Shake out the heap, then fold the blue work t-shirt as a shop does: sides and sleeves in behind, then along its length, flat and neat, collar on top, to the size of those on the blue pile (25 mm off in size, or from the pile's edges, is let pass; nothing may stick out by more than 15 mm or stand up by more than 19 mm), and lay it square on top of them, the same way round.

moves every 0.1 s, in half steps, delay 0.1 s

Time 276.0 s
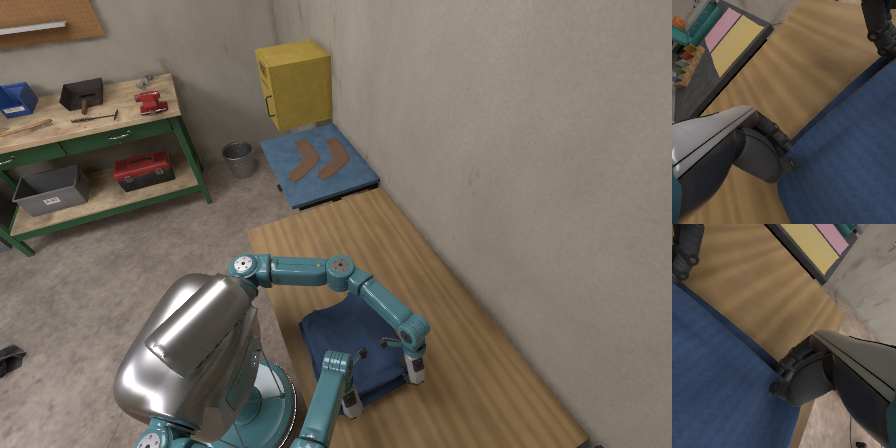C548 R506765309488595529537531413027t515525624i521566626m504567625e472696254 L552765329488595528462469587029t515475624i521432626m504432625e502714389

R502504496493500498500t500495500i500511499m500507500 L502504496495500496500t500505500i500495500m500494500
R502504496494500499500t500501500e500492510 L502502496494500499500t499500500
R502502496494500499500t500502500i500500501 L502502496494500499500t500499500
R502500496495500496500 L502500496495500496500t500499500i500501500
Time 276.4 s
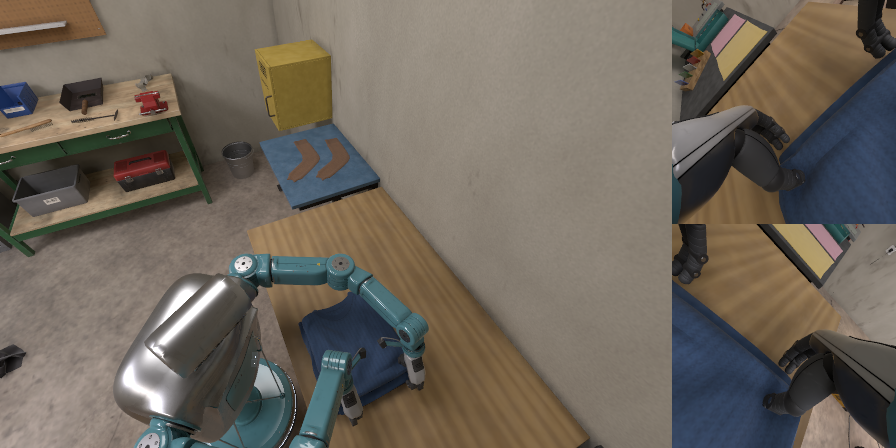C548 R507766308489596524538527411046t515517624i521579625m504576625e472695255 L553766328489596524462473588045t515484624i521423625m504424625e501714390

R501502494495500496500i500497500 L502502496495500496500t500499500
R501502494495500496500 L504502495493500498500
R502500496494500499500 L501502494
R504500495494500499500 L501502494496500498500
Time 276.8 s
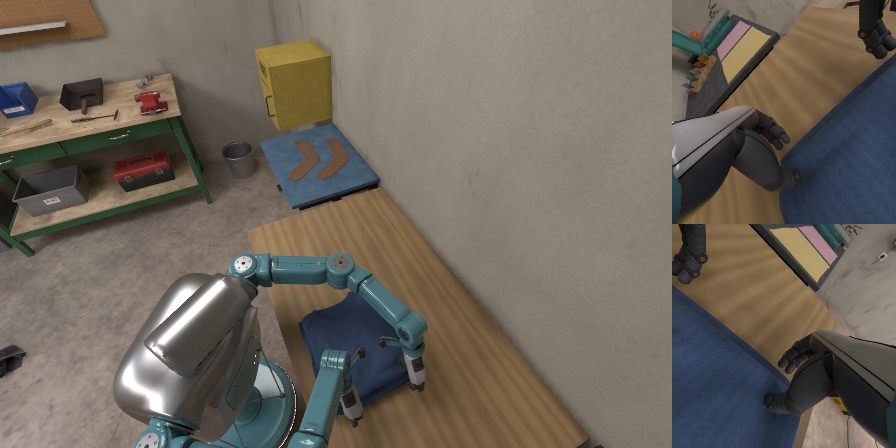C548 R507766307492598521539522410044t515517624i521576625m504576625e473694256 L553766327491598520461478589045t515483624i521423625m504424625e501715392

R504502495495500496500 L502500493493500498500
R502502493495500496500 L504500495493500498500t500499500
R502500496494500499500 L502500496496500498500
R500500497497500500500 Lt500498501
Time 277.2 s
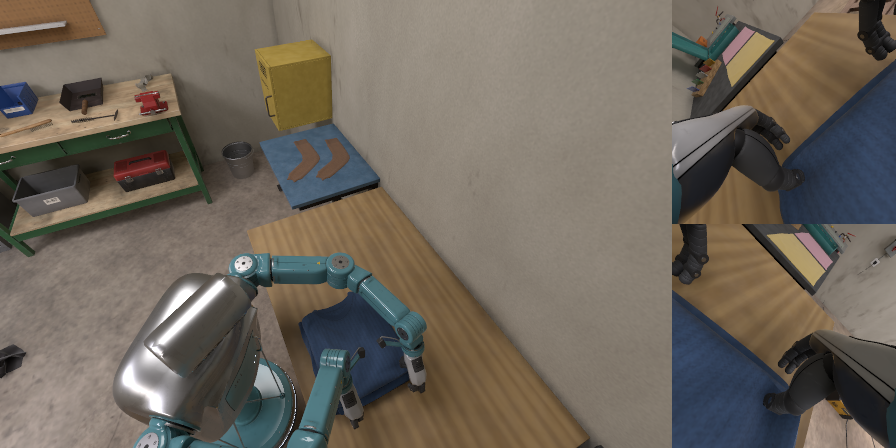C548 R508766306493598517539518410045t515517624i521576625m504576625e473694257 L554766326493598517461482590045t515483624i521423625m504424625e501716393

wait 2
Lt500498500
hold
Lt500498499
R502500499t499502500 L502500499
R502486499 L502486499
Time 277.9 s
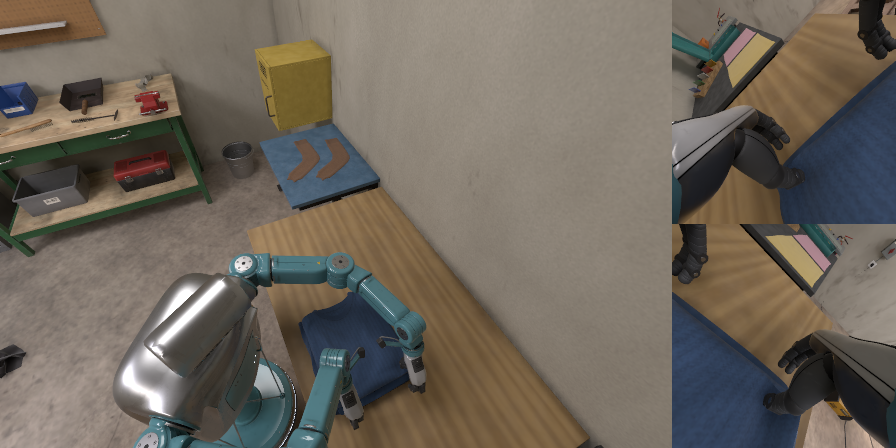C548 R508766305493598516539518410045t515517624i521576625m504576625e473694257 L554766326493598516461482590044t515483625i521423625m504424625e501716393

R500470500503500500500 L500470500501500502500
R500460500504500502500 L498458501503500500500
R498458501504498502500t501500500 L498456501504500502500t500501500e501468492
R500456503504498502500t501499500 L501454502504500502500
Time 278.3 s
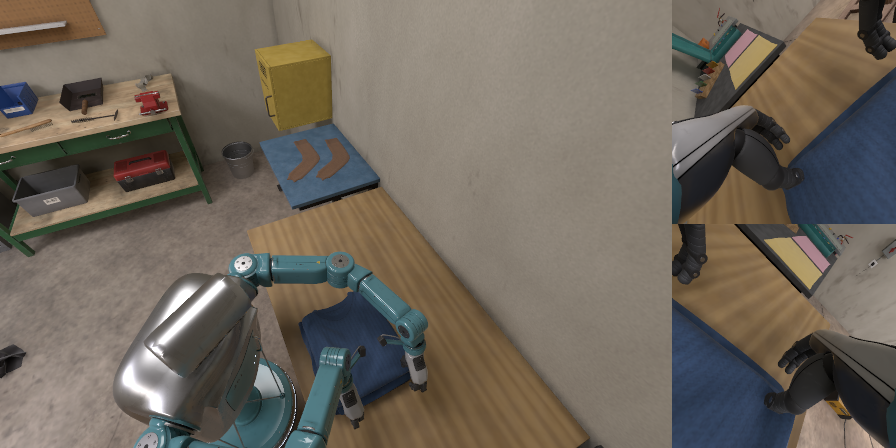C548 R508761305493598518539519410043t514518624i521576625m504576625e472691256 L554761326493598517461481590043t515481624i521423625m504424625e501713392

R498452504504500502500 L500454503504500502500
R493452508504500502500 L496452511504500502500
R487450515504498502500 L493450518504500502500
R480450526504498502500e493470510 L492448529504500502500
